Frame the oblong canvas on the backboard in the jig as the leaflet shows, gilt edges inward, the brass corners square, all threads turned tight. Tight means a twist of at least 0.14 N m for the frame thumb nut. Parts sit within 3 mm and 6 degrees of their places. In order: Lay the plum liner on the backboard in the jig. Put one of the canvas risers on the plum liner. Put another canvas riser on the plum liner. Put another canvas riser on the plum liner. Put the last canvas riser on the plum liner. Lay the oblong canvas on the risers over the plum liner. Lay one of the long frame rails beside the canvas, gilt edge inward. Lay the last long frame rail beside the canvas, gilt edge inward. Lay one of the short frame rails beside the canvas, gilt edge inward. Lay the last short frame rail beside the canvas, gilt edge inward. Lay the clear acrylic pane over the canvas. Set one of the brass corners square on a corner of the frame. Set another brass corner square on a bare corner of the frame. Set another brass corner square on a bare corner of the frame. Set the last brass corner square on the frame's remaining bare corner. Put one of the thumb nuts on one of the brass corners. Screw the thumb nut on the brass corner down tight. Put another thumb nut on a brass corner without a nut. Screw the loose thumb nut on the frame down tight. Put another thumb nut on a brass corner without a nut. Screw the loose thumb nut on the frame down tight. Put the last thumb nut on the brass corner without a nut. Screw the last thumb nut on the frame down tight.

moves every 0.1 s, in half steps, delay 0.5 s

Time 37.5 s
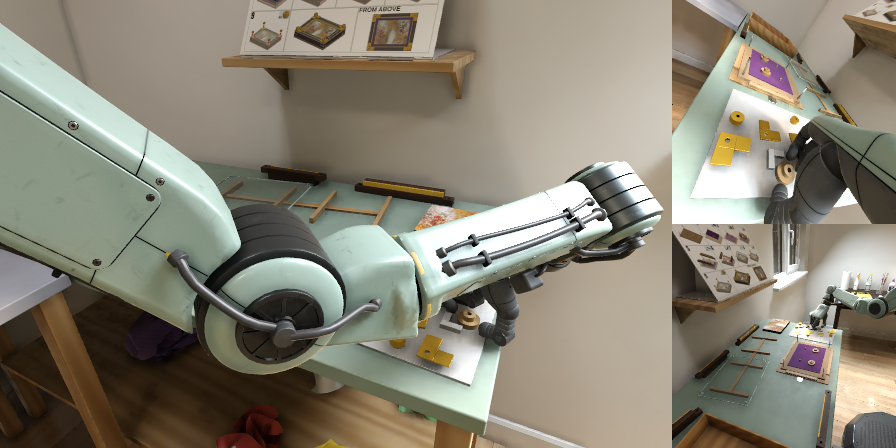C527 R545602367500600500445500584025t522525628i522587630m508553589r487548580e486544314

hold
Rt500504500i501496501
Ri501496501
Ri501496501
Rt500502500i500496500
Rt500503500i500496500
Rt500500499i500499500
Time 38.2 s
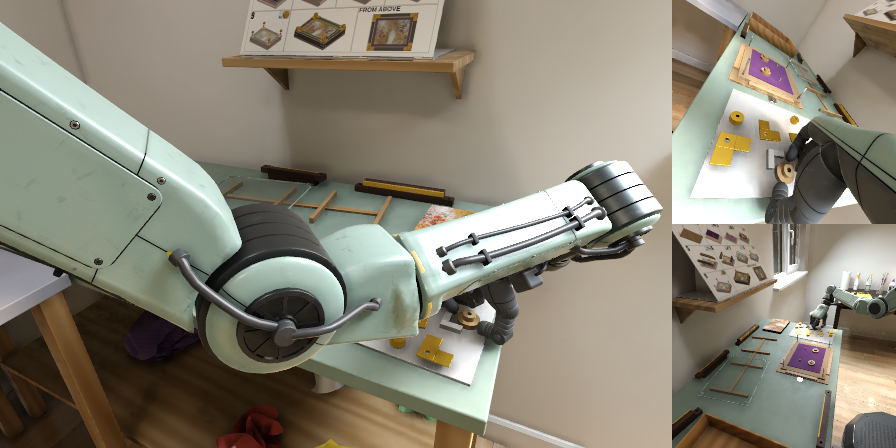C527 R545602367500600500445500583020t522529628i523584630m508553589r487548580e486544314

Rt500502499i500497499m500500498r500500498
Rt500505498i500495498m500500496r500500496
Rt501506498i501494498
R498498499t500506498i501493498m500500496r500500496
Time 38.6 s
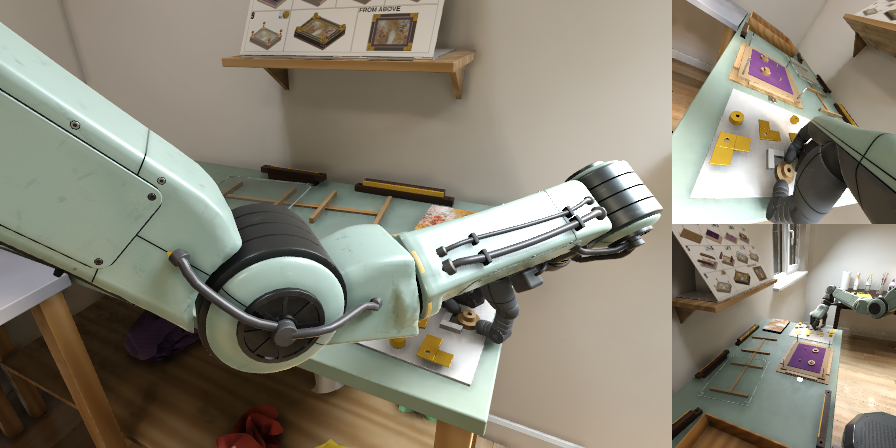C527 R545602367500600500445500584016t522531629i524579630m508553589r487548580e486544314

R497482501m500500496r500500497
R490464506t500505499i501494499m500500496r500500497
R461460523t500503499i501495499m500500496r500501497
R433468540m500500496r500501497
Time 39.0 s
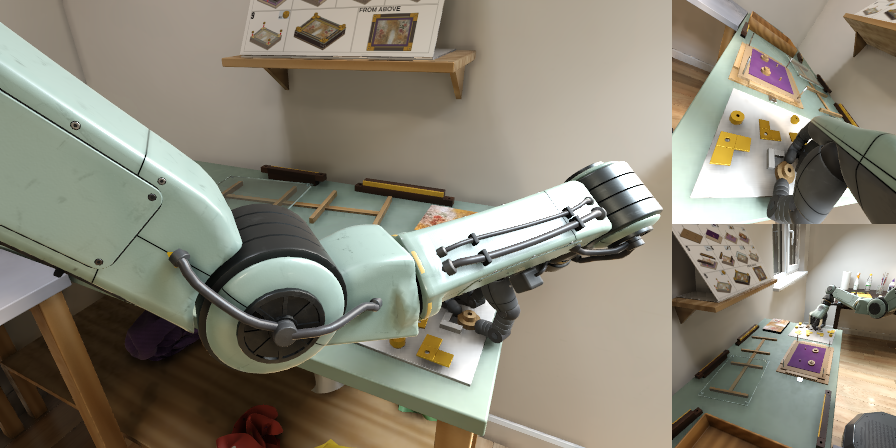C527 R545602367500600500445500584013t523533628i523579629m508553586r487548576e486544314

R415476549i501495498m500500497r500501497
R410480553t500504498i501494497m500501497r500501497
R410484555t500505498i501493497
R410484553t500506498m500501498r500501498
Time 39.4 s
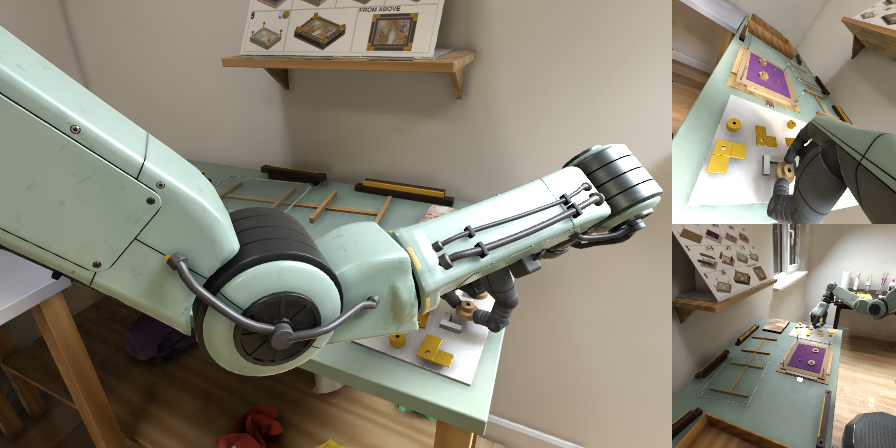C527 R541596369501600500445500584013t523533629i523578631m508553581r487549572e483546314

R409484553r500502499
R410486553
R410486553
R410490553
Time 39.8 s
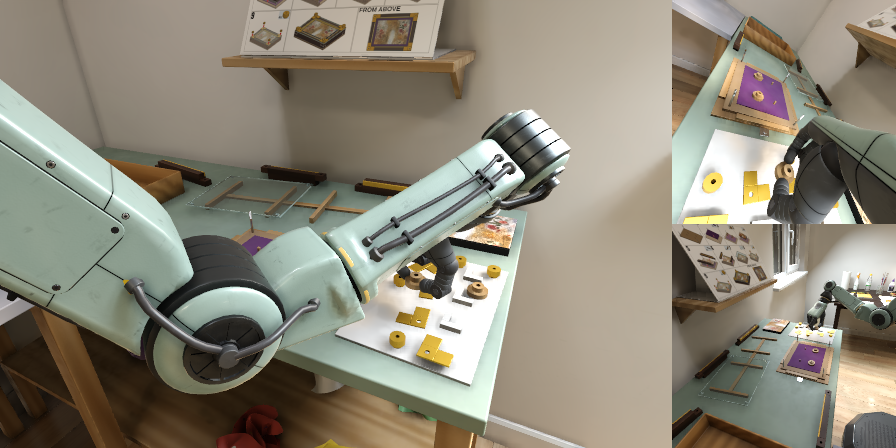C527 R525591379501600500445501584013t523533628i524578630m508553577r487550569e473552316

R410500553
R417514550
R443530534
R471540517
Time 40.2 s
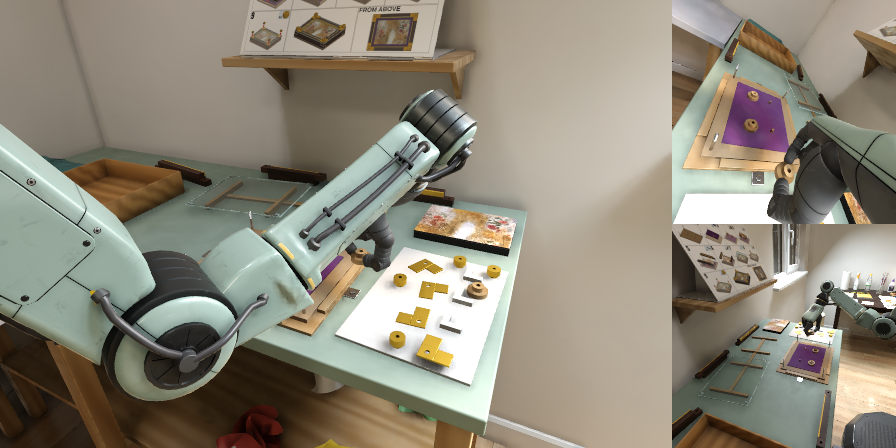C527 R505588391501600499445501584014t523533629i523578630m508554576r487552567e462557319

R490526506
Rt500505498
Rt500504499i501494498
R500502500t499501499i500497499
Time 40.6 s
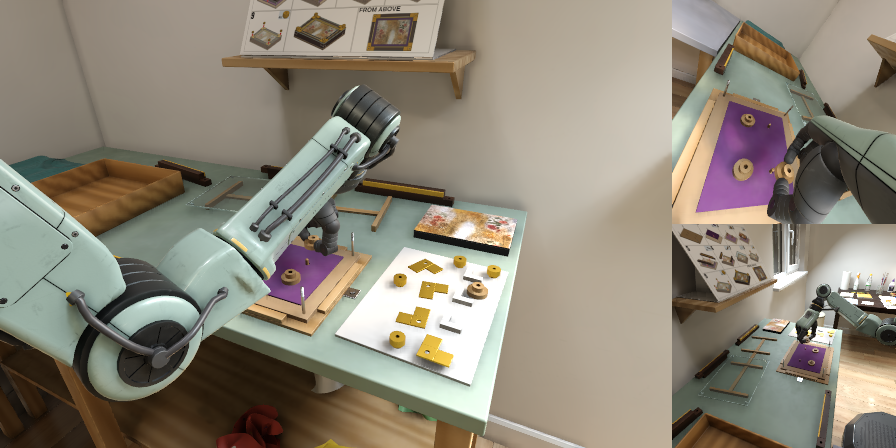C527 R485590403501600499445501583014t523533629i523578630m508554576r487552567e451560321

R500502500m500500501r500499501
Rm500499502r500499502
hold
hold
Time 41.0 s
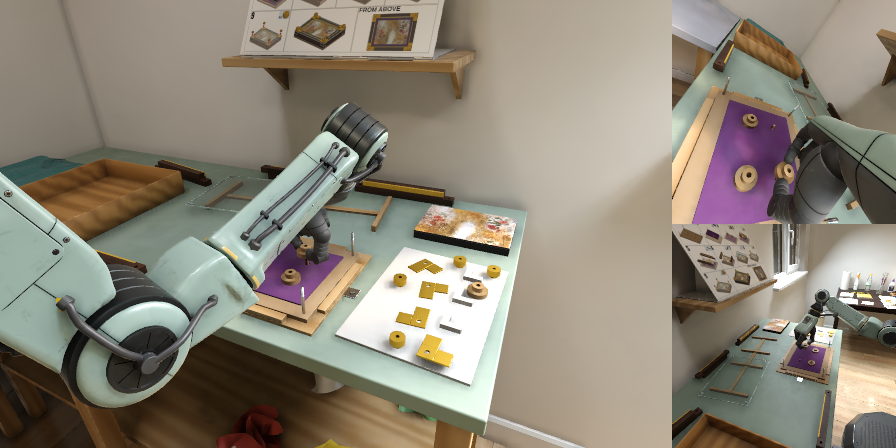C527 R484594404500600500445501584014t523533629i523578630m508554576r487552567e450561320

Rt500502499i501496498m500500501
R502504501503500499500
R502508501
R501508498501500498500m500500499r500500499
R500508500
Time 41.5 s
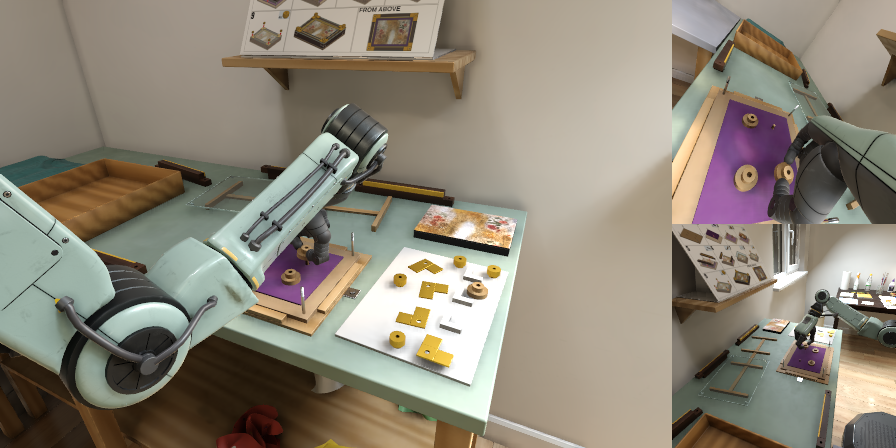C527 R484594404500600500445500583013t522533629i523578630m508553577r487551569e450561320

R500510500t500503498m500501498
R500510500
R500508500r499501499
R500508500i501495498
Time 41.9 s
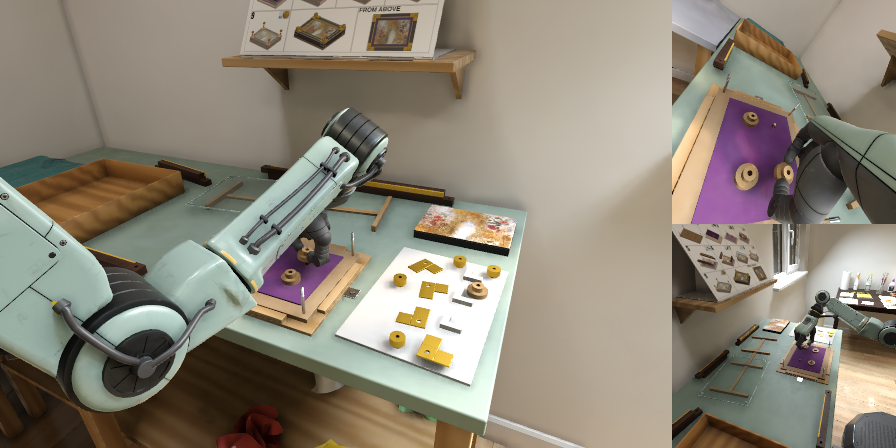C527 R484595404501600501445500583013t522533629i524578630m508553578r487551569e450561319

R500508500
R500506500
Rt500504499i501494498
Ri501493497
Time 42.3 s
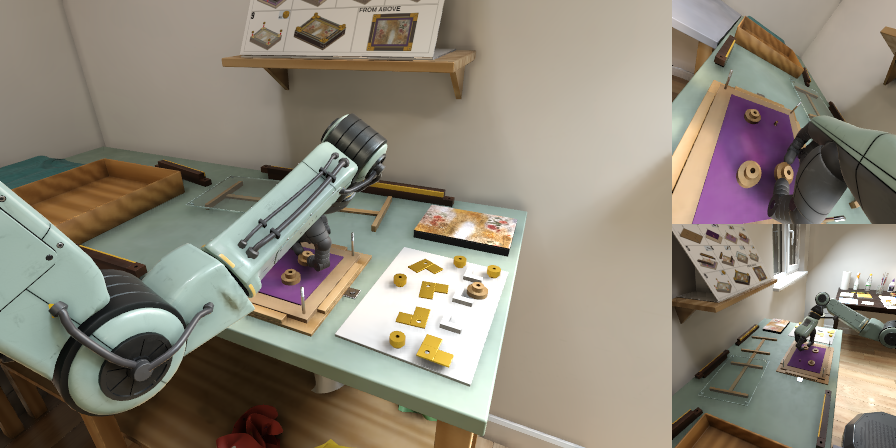C527 R484597404501600501445500583014t522533629i524578630m508554576r486551568e449561319

Rt500505498i501492497
hold
hold
R500500500
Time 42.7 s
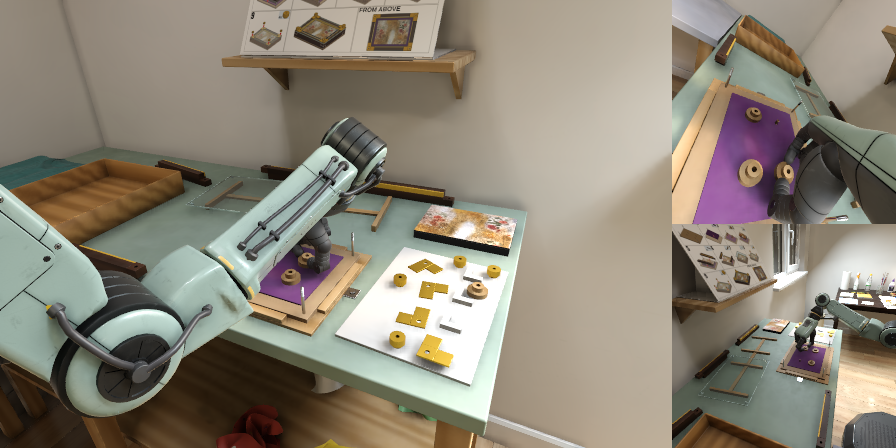C527 R484598404502600501445500583014t522533628i524579630m508554576r486552568e449561319

hold
hold
hold
R500500500
hold
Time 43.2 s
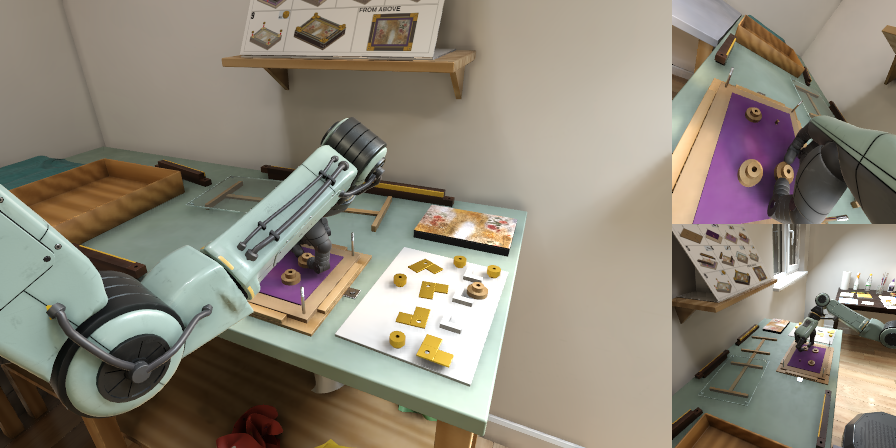C527 R484598404502600501445500583014t522534628i524579630m508554576r486552568e449561319

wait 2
Rt500504499i501494498
Rt500501500i500498500
Rt500499500i500501500
hold
Rt500498500i500502500
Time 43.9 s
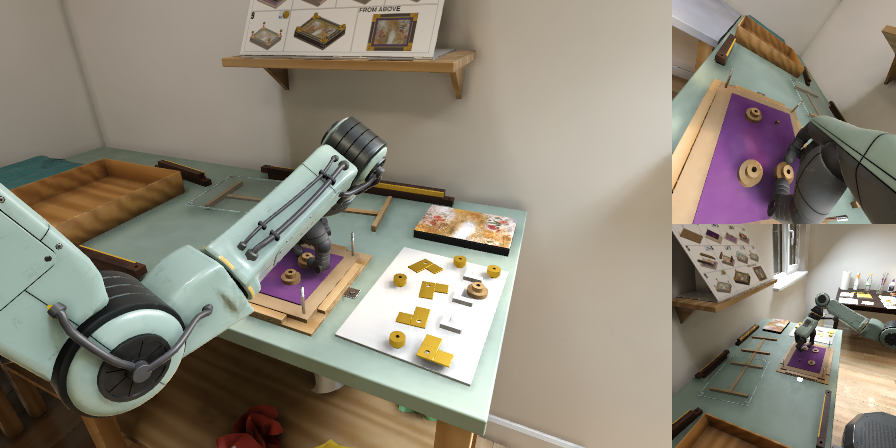C527 R484598404501600501445500583014t522533628i524579630m508554576r486552568e449561319

hold
Rt500496500i499504500m500500501r500499501
Rt500494501i499507500m500499506r500498505
Rt500495500m500500507r501497508
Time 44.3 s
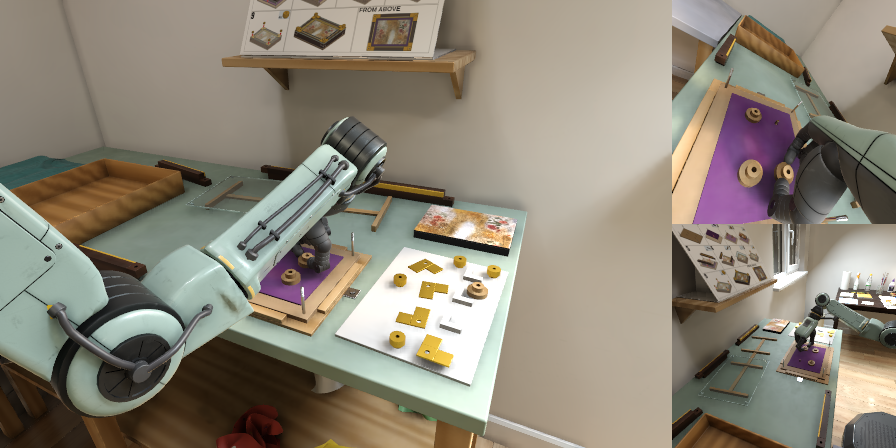C527 R484598404501600501445500583014t522533629i523579631m508554576r486552568e449561319

Rm500500507r501497508
Rm500500507r500499506
Rm500499506r500500504
R503494499
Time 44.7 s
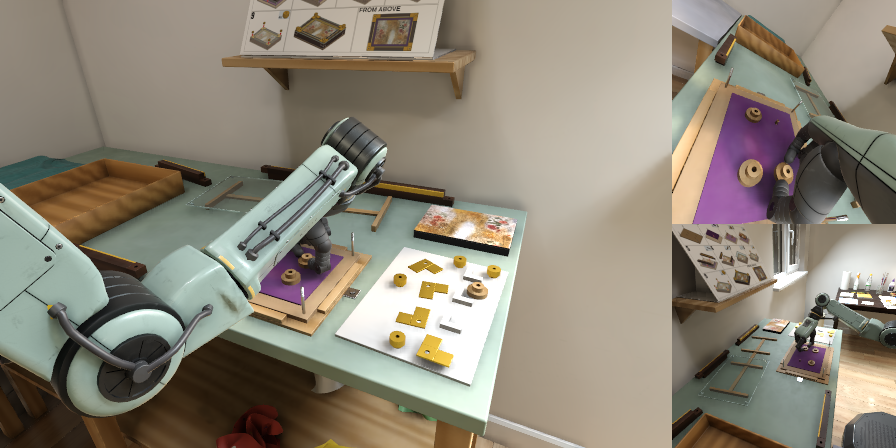C527 R484598404501600501445500583018t522531629i523581631m508554576r486552568e449561319

R510474498
R523456494
R552452486
R579454477
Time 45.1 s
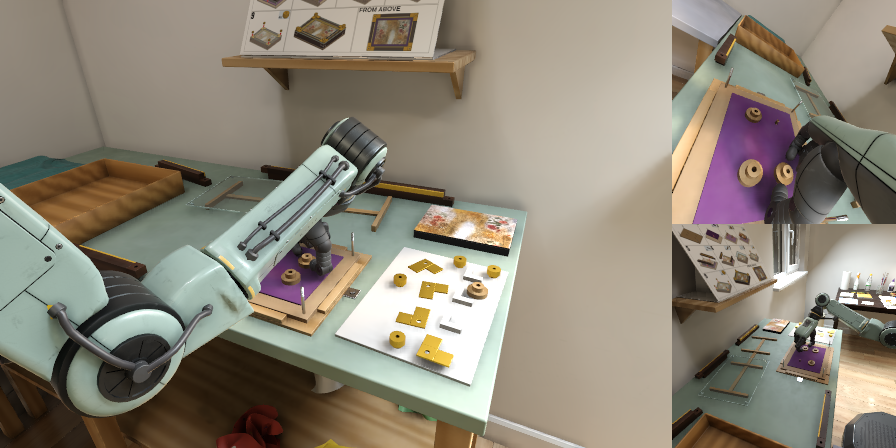C527 R484598404501600501445500583025t522526629i522587631m508553585r487548577e449561319

R591460474
R592466472499500502500
R591468474
R593468475
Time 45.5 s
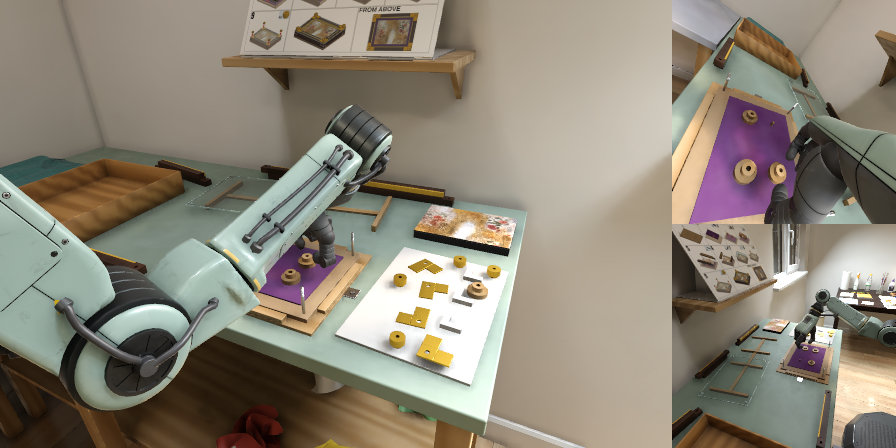C527 R488591403502600501445500583025t522526629i522587631m508553589r487549579e454559321

R592468472498500499500
R592468472
R592468472498500499500
R594468473
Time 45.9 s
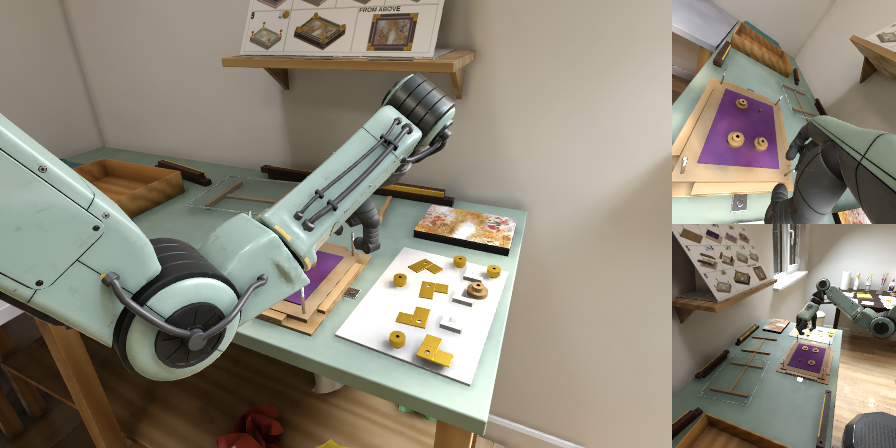C527 R508583397501600501445499583025t522526629i522587631m508553589r487549579e467553323

R593468475
R587470474500500500500
R571474480
R550482485
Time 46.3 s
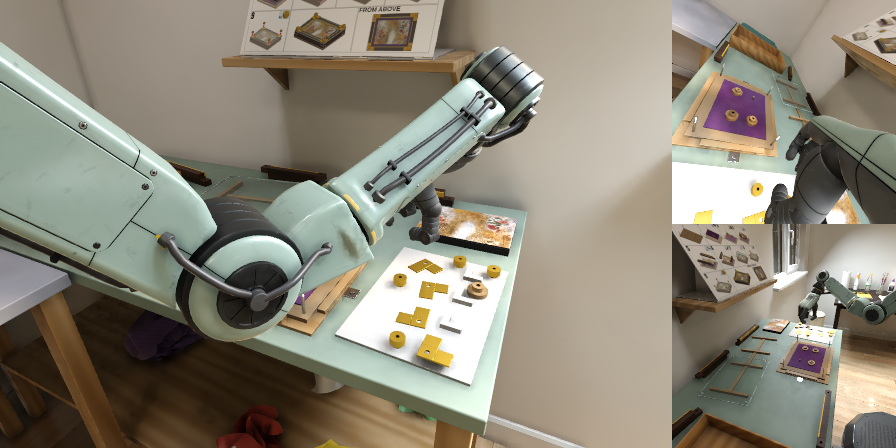C527 R529576391500600501445499583025t522526629i522587631m508553589r487549579e482543325

R524490492
hold
hold
hold
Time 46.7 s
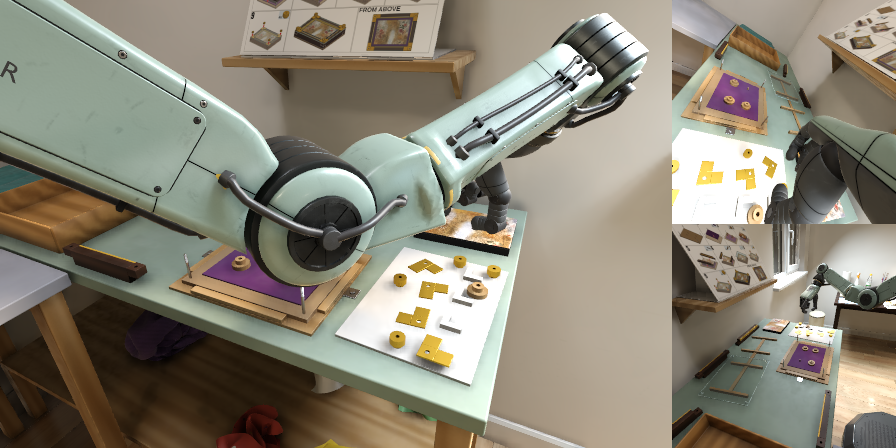C527 R546570385499600501444499583025t522526629i522587631m508553589r487549579e493532325

R499502502
R500510500e499508502
R500524500e500522500
R500538500e500536500
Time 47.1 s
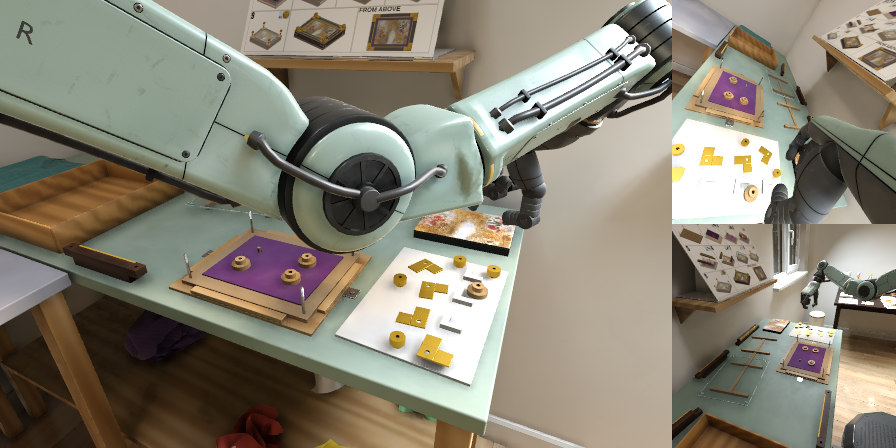C527 R553567383500600501445499583025t522526629i522587631m508553589r487549579e499527325

R500548500e500542500
R500546500e500542500
R500542500e500540500
R500538500e500538500
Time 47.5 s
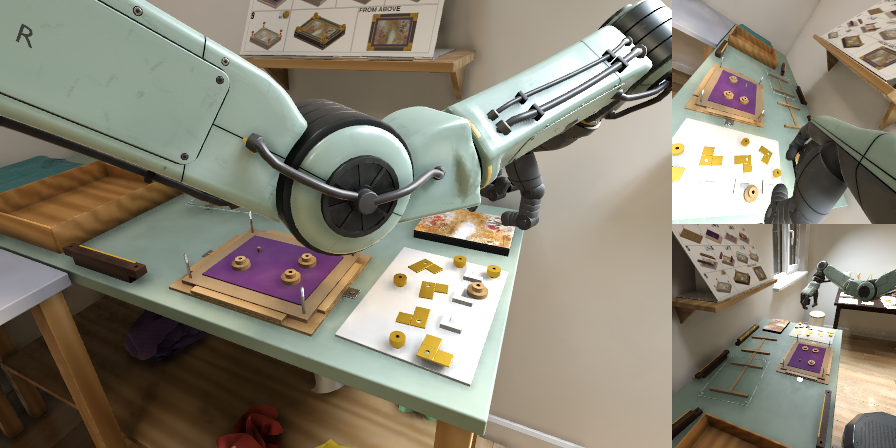C527 R553569383500600501445500583025t522526629i522587631m508553589r487549579e498529325

R500538500e499538502
R500536500e499538502
R500536500e499538502
R500536500e499538502
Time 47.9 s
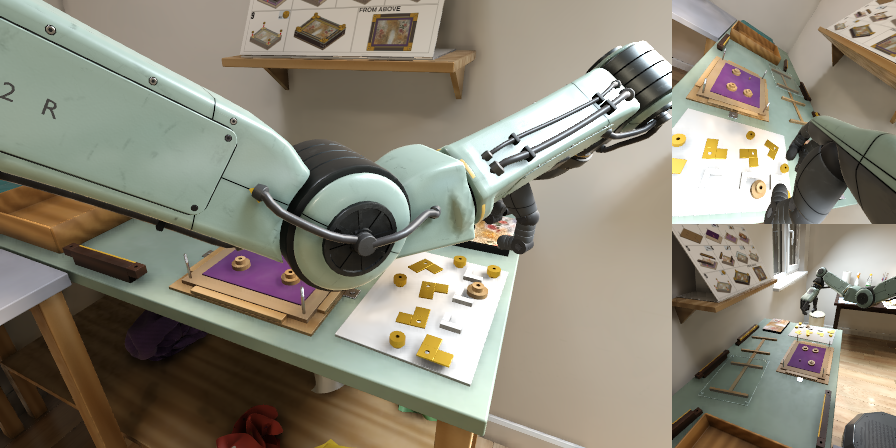C527 R553579383500600500445500583025t522526629i522587631m508553589r487549579e498538325

R500536500e501538503
R500528500e501538503
R499514502e501524503
hold
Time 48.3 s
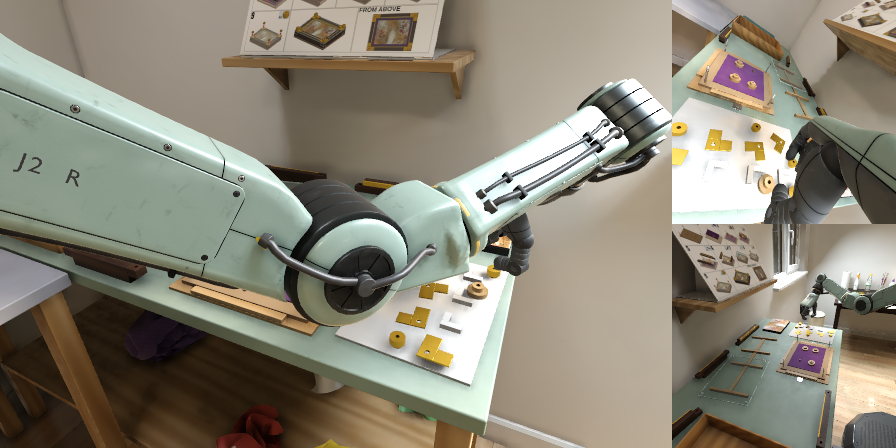C527 R553588383500600500445500583025t522526629i522587631m508553589r487549579e498547325

hold
hold
hold
R498520499
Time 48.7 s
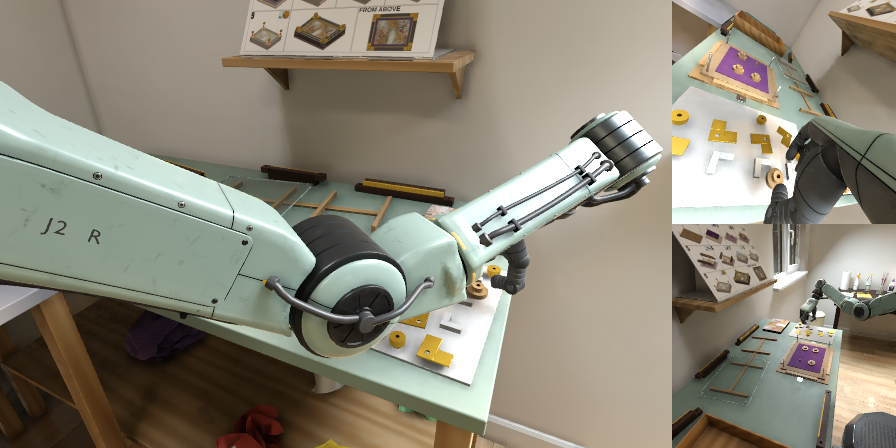C527 R553594383500600500445500583025t522526629i522587631m508553589r487549579e498553325

R496536498
R498536499
R500526500
R500516500
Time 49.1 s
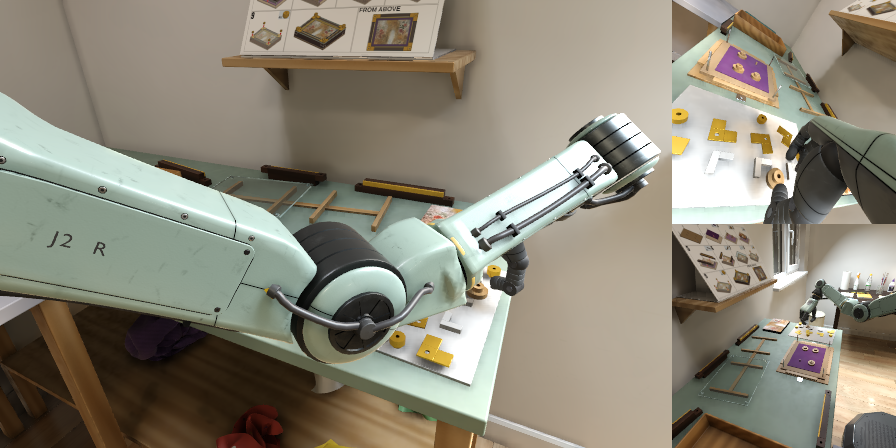C527 R553595384500600501445500583025t522526629i522587631m508553589r487549579e498554325

hold
hold
Rt500503500i500497500
Rt500505500i500496500
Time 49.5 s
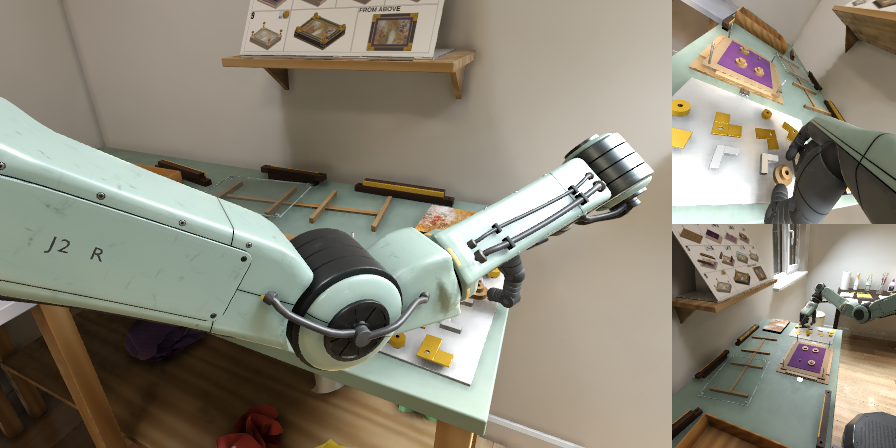C527 R553601383500600500445499583025t522526629i522587631m508553589r487549579e497556324

Ri500496501
Rt500503500i500496501
Rt500502500i500496501
Rt500502500i500496501
Rt500502500i501496501
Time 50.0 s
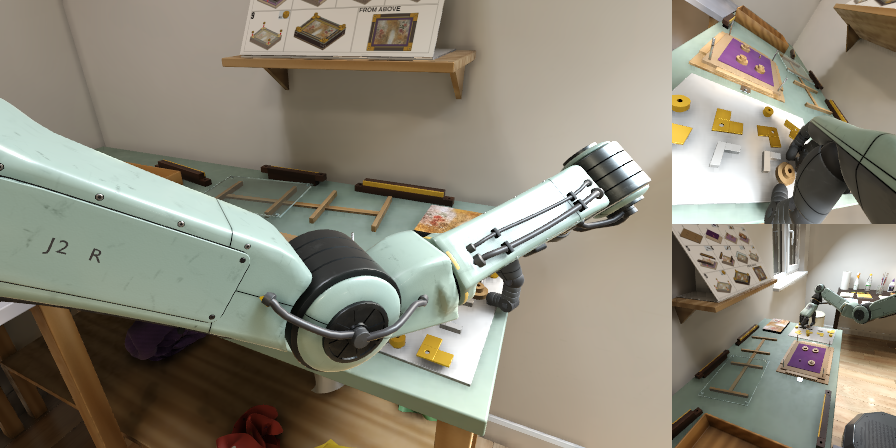C527 R553602384500600501445499583023t522527629i523586630m508553589r487549579e497556324

Rt500503500i501496501
Rt500499500i500499500
Rt500502499i500498499m500500498r500500499
Rt500505498i500495498m500500496r500500496
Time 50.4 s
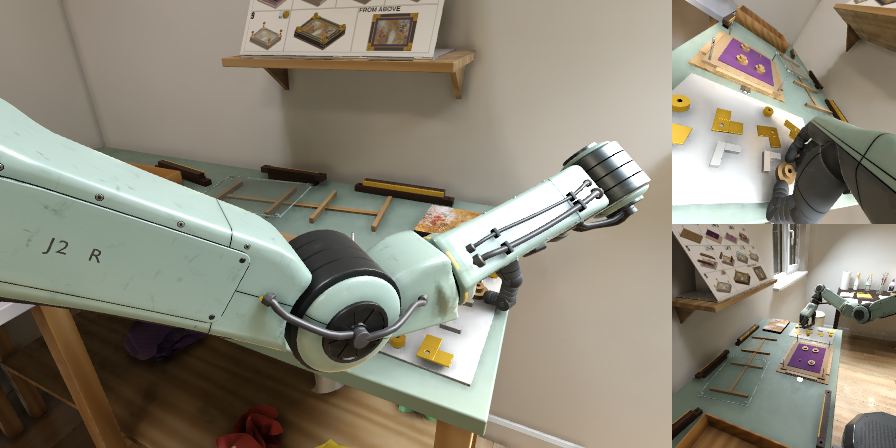C527 R553602384500600501445499583016t522531629i523580630m508553589r487549579e497556324

Rt501506498
R500492500t501507498i501493498m500500496r500500496
R500474500m500500496r500500497
R490460502504500497500t501507498i501493498m500500496r500500497
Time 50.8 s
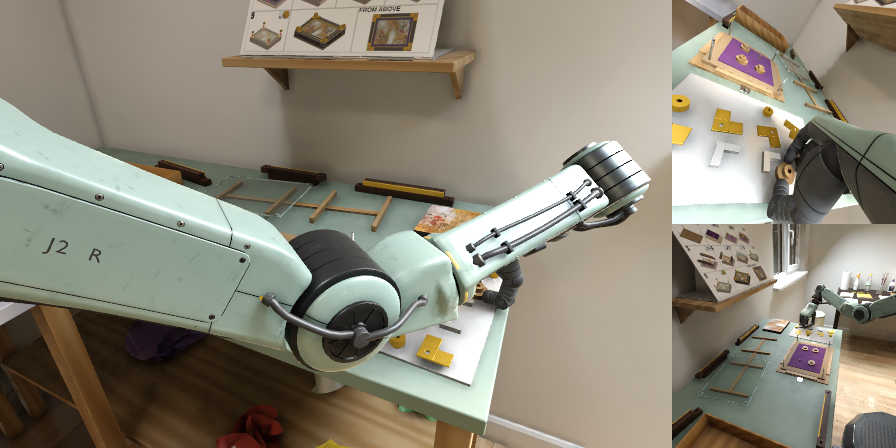C527 R553602384500600501445499583014t522532629i524578630m508553589r487549579e497556324

R472456506509500491500m500500496r500501497
R459460511514500489500
R444468514514500489500t500508497m500500497r500501497
R425476520513500491500m500500497r500501497
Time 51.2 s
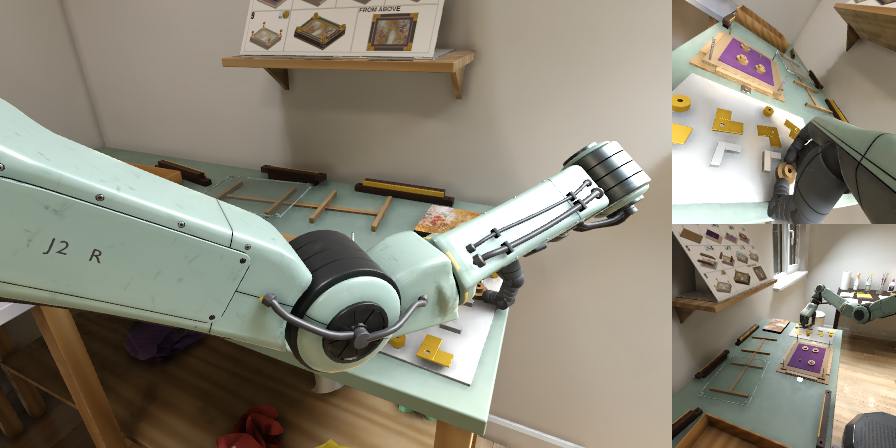C527 R553601383500600501445499583012t522533629i523577630m508553584r487549574e497556324

R412484528512500495500
R405490533m500501498r500501498
R403494532
R403496532501500503500
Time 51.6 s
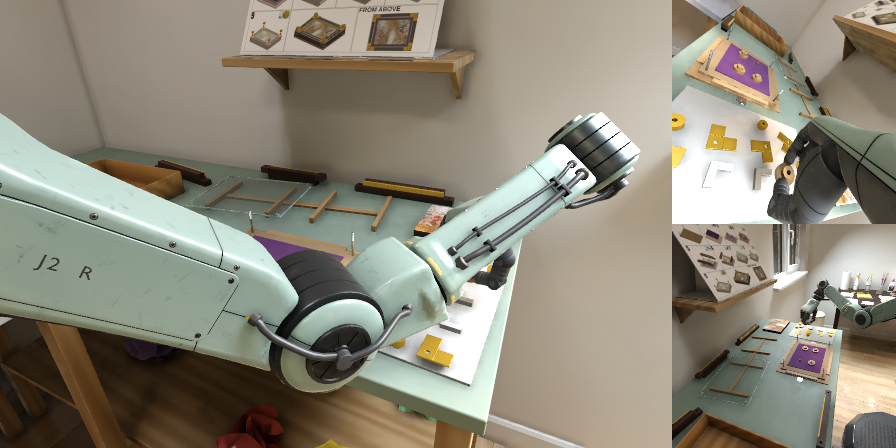C527 R547591385507599508445497583012t523533629i523577630m508553579r487550571e490565322

R405496533503498504500
R405496533
R406494531500500504500
R406494531
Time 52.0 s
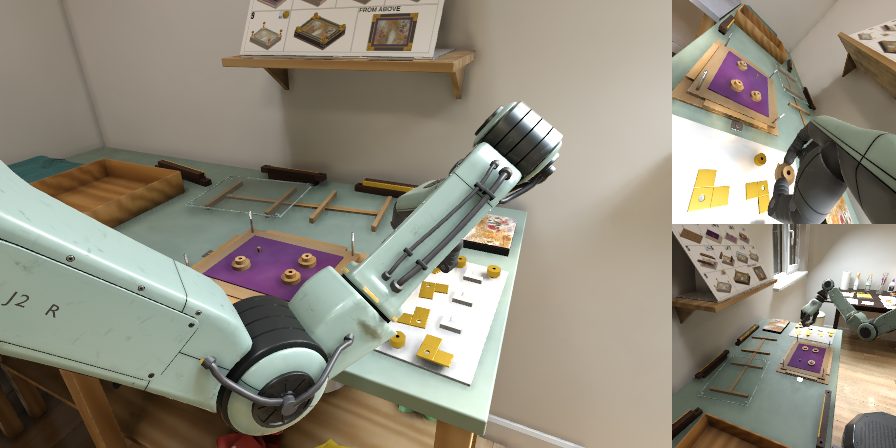C527 R527588392511598515445494583012t522534629i523577630m508554576r487551568e476575323

R405494533500500504500
R407494534497500505500
R407496534495498506500
R407498534492498507500
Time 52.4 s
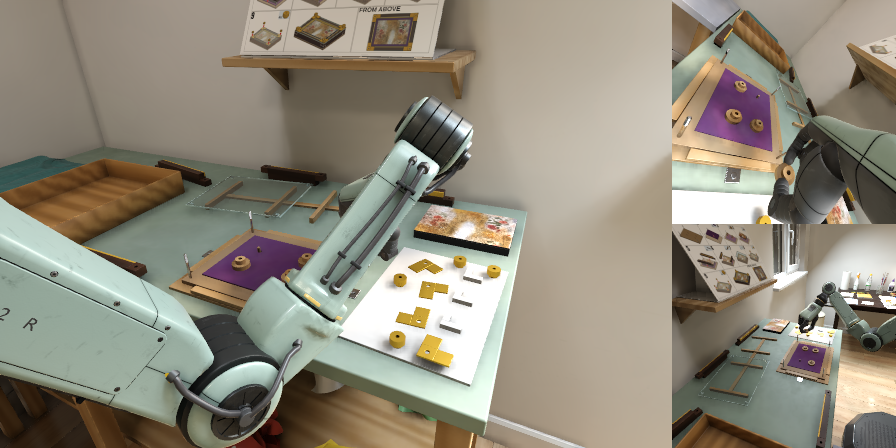C527 R506587400510598515444493583013t522534629i523577630m508554576r487551567e465581324

R408506532490500506500
R410518531487500507500
R426530528487500509500
R457538519489500508500
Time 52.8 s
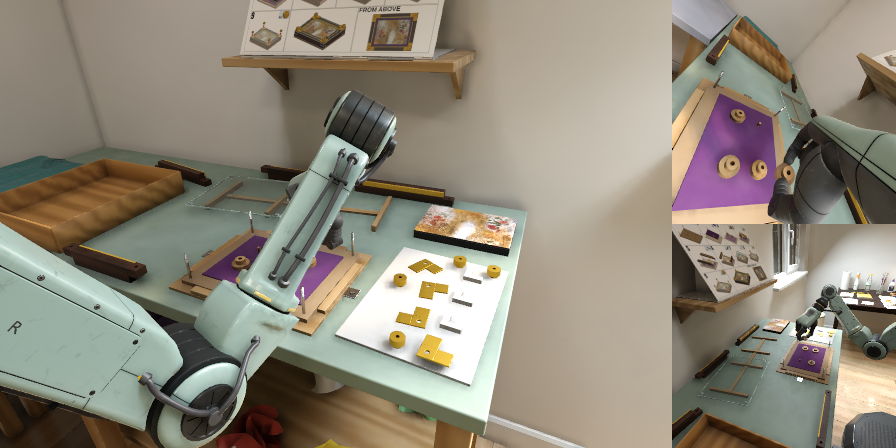C527 R488586406508599514445493583013t522534629i523577630m508554576r487551567e458583326

R483534507494500504500
R496518500
hold
hold
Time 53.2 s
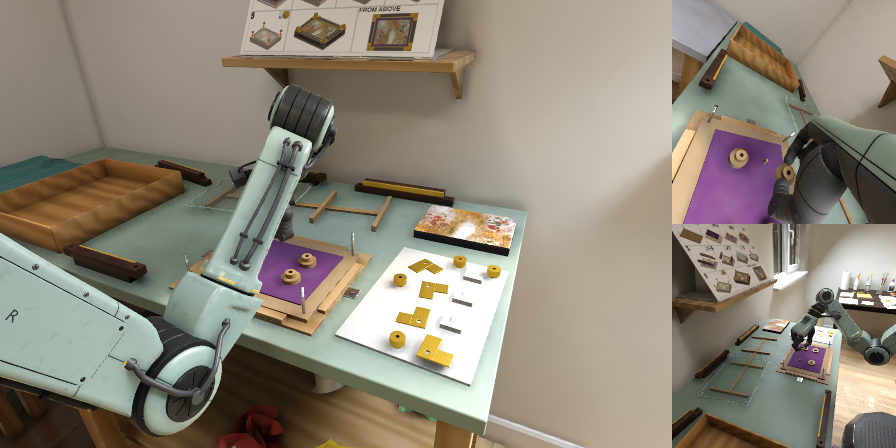C527 R467587413503600506445497583013t522534629i523577630m508554576r487551567e450584331

hold
hold
hold
hold
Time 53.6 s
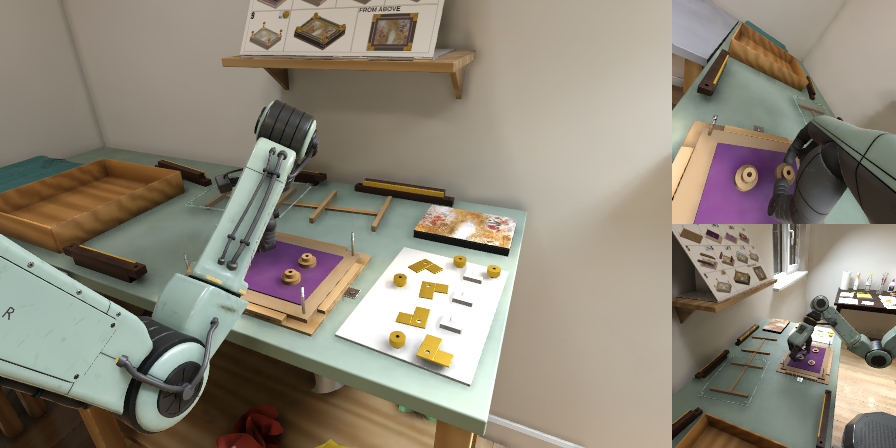C527 R461594416500600500445500583013t522534629i523577630m508554576r487551567e447585331

R500500500498500504500
R499502502496500507500
R501504503495500506500
R501508503
R500508500499500502500
R498508499
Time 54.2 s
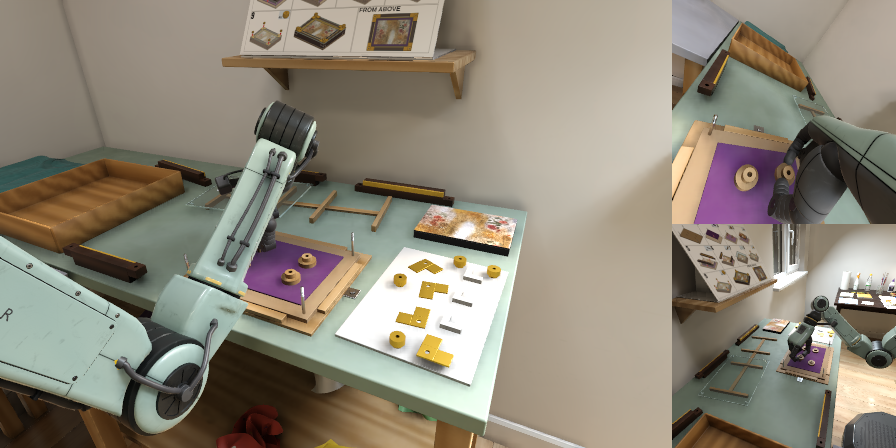C527 R461594416500600500445500583013t522534629i523577630m508554576r487551567e447585331

R500508500
R500510500
R500512500
R499512502
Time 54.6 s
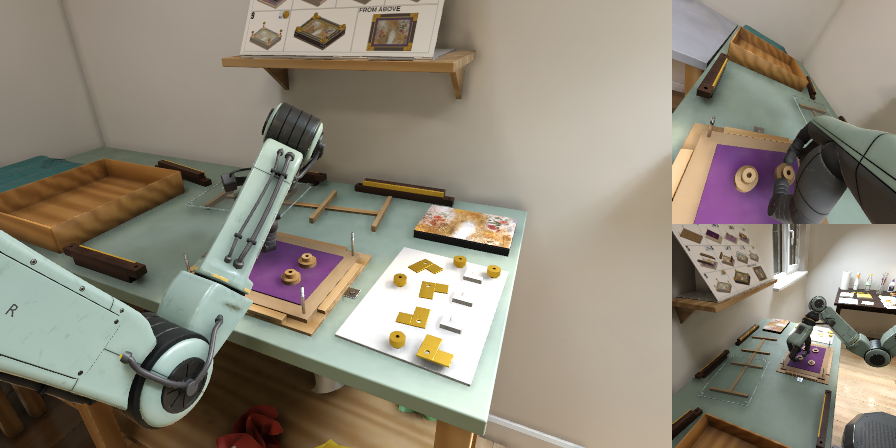C527 R461595416496600497445500583013t522534629i523577630m508554576r487551567e448584332

R500508500
hold
hold
hold
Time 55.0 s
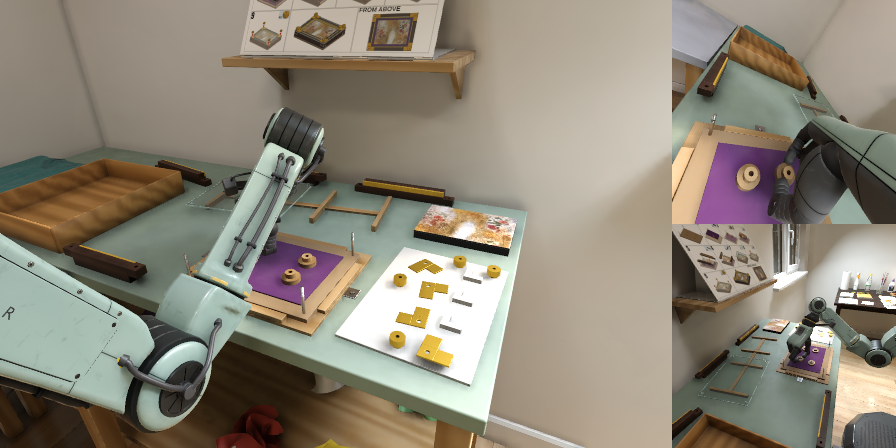C527 R460597416496600497445500583013t522534629i523577630m508554576r487551567e447584331

R500500500
hold
hold
hold
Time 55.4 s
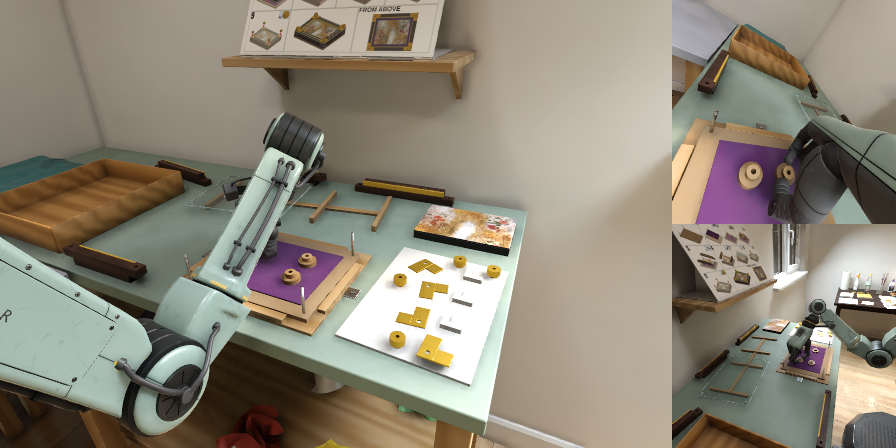C527 R460598416496600497445500583012t522534629i523577630m508554576r487551567e447585331

Rt501505498i501495498
Rt500501500i500499500
Rt500499500i500501500
hold
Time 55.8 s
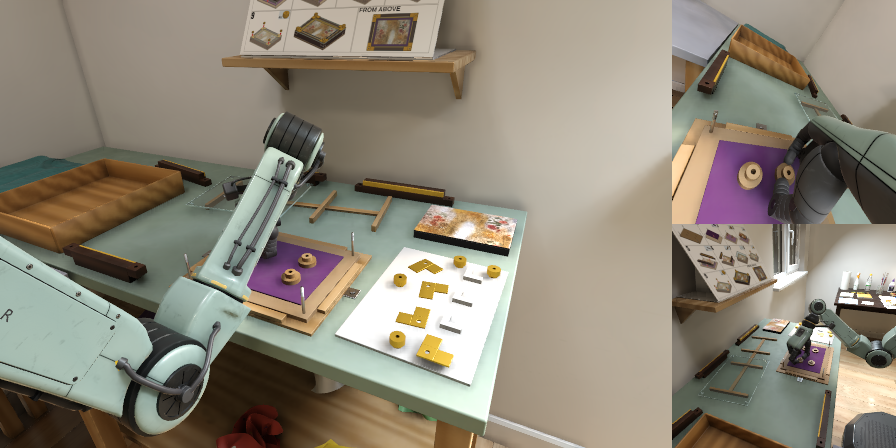C527 R460598416496600497445500583013t522534629i523577631m508554576r487551567e447585331

Rt500498500i500501500
Ri500501500
Rt500496500i499504500
Rt500493501i499508500m500499505r500498504
Rt500494500m500499507r500497507
Rm500500507r500498509
Rt500500499m500500507r500499507
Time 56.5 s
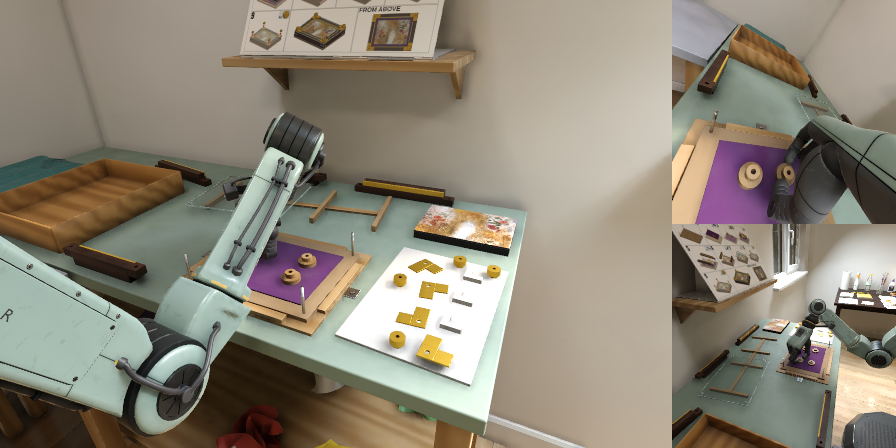C527 R460598416496600497445500583015t522532629i523579631m508554576r487551567e447585331

Rm500500506r500500505
R502494501m500499505
R504476502
R514458503501504498500
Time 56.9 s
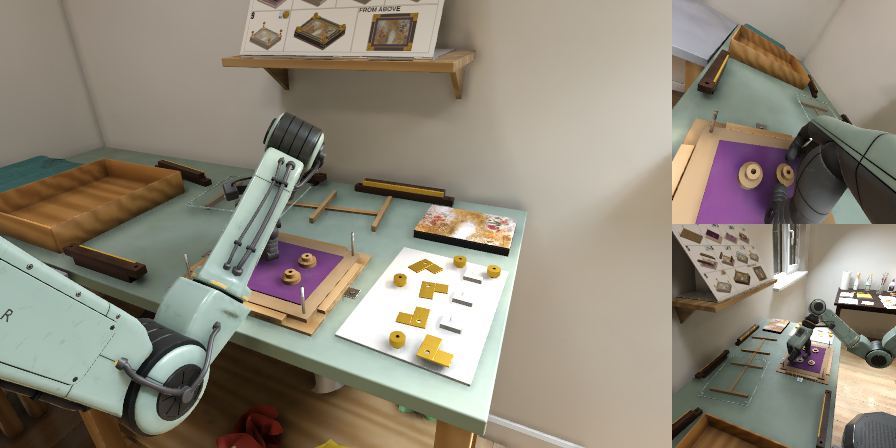C527 R460598416496600497445500583025t522525629i522586631m508553582r487548574e447585331

R537446507502512496500
R555444510502516496500
R567448514502518496500
R564458514502520496500
